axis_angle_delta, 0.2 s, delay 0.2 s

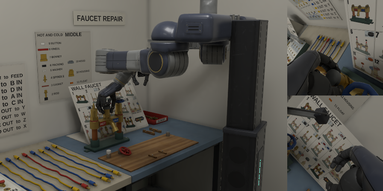R 491 -304 1091, 0 0 -100, 100 4 0, 30, tips 15 24 124, 24 69 125, 7 69 125, -10 40 66, -22 39 60. L 542 -81 989, 1 0 -100, -68 -73 0, 24, tips 15 -27 125, 24 -66 126, 6 -66 126, -10 -40 66, -22 -39 60. Base. Camera -394 1158 1380, 50 -84 -20, -86 -51 0

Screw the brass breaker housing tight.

right gripper: 3.0; thumb: 0.0 0.0 0.0; index: 0.0 -0.1 0.0; middle: 0.0 0.0 0.0; ring: 0.0 0.0 0.0; little: 0.1 0.0 -0.1
left position: 0.0 0.0 0.0; rotation: 0.01 0.01 -1.00 34.3; gripper: 0.7; thumb: 0.2 -2.4 -0.8; index: -0.1 1.1 -0.3; middle: 0.0 0.9 -0.4; ring: 0.0 0.0 -0.3; little: 0.1 0.0 -0.3
base: 0.0 0.0 0.0
